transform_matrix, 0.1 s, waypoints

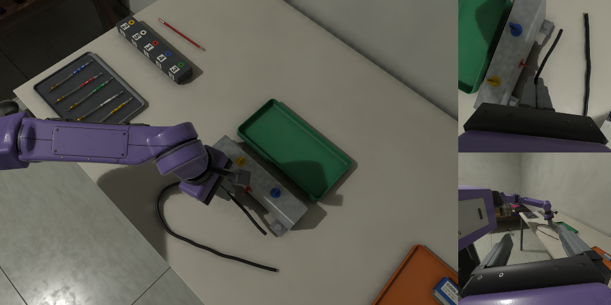R 457 -108 1114, -27 96 -8, 91 28 29, 94. L 482 522 848, 39 -5 -92, -55 -82 -19, 6. Camera 446 300 1516, 7 42 -90, 100 -7 4
right matrix: -0.302 0.914 -0.271 0.457 -0.003 0.284 0.959 -0.108 0.953 0.291 -0.083 1.114; gripper: 0.094
left matrix: 0.741 -0.545 0.392 0.482 -0.573 -0.818 -0.053 0.522 0.350 -0.186 -0.918 0.848; gripper: 0.006

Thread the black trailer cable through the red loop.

right matrix: -0.302 0.914 -0.271 0.457 -0.003 0.283 0.959 -0.108 0.953 0.291 -0.083 1.114
left matrix: 0.741 -0.546 0.390 0.434 -0.574 -0.817 -0.053 0.582 0.348 -0.185 -0.919 0.850; gripper: 0.003
